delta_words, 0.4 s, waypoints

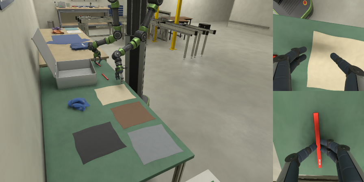R -450 800 1992, -1 100 0, -81 0 -59, 6, tips 0 -12 145, 12 11 146, -12 11 147. L -130 749 1456, 0 100 0, 50 0 -87, 63, tips 0 41 145, 12 -39 146, -12 -40 147. Base. Camera 817, 2 51 86, 100 -4 0

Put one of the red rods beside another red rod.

R right 2 up 8 near 1 close 6t500519491i500484493m500483492 L right 0 close 1t500501500i500500500m500500500
